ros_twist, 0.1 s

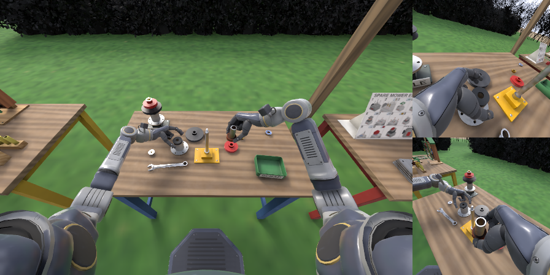R 478 -105 1046, -24 47 -85, 88 47 1, 21, tips 15 21 124, 15 70 125, 7 45 63, -10 43 56, -22 42 51. L 586 158 887, -22 -79 -57, -96 27 0, 81, tips 15 1 124, 24 -94 125, 6 -95 125, -10 -41 66, -22 -39 59. Base. Head 0 50. Camera 111 0 1473, 64 0 -77, 0 -100 0

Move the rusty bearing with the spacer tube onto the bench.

right_twist: {linear: {x: -0.062, y: -0.101, z: -0.182}, angular: {x: 0.00, y: -0.01, z: -0.13}}
right_gripper: {position: 0.006}
right_thumb: {thumb_x: 0.000, thumb_y: 0.000, thumb_z: 0.000}
right_index: {index_x: 0.000, index_y: 0.000, index_z: 0.000}
right_middle: {middle_x: 0.000, middle_y: 0.000, middle_z: 0.000}
right_ring: {ring_x: 0.000, ring_y: 0.000, ring_z: 0.000}
right_little: {little_x: 0.000, little_y: 0.000, little_z: 0.000}
left_twist: {linear: {x: 0.000, y: 0.000, z: 0.000}, angular: {x: 0.00, y: 0.00, z: 0.00}}
left_gripper: {position: 0.081}
left_thumb: {thumb_x: 0.000, thumb_y: 0.000, thumb_z: 0.000}
left_index: {index_x: 0.000, index_y: 0.000, index_z: 0.000}
left_middle: {middle_x: 0.000, middle_y: 0.000, middle_z: 0.000}
left_ring: {ring_x: 0.000, ring_y: 0.000, ring_z: 0.000}
left_little: {little_x: 0.000, little_y: 0.000, little_z: 0.000}
cmd_vel: {linear: {x: 0.000, y: 0.000}, angular: {z: 0.00}}
head: {pan: 0.00, tilt: 0.00}
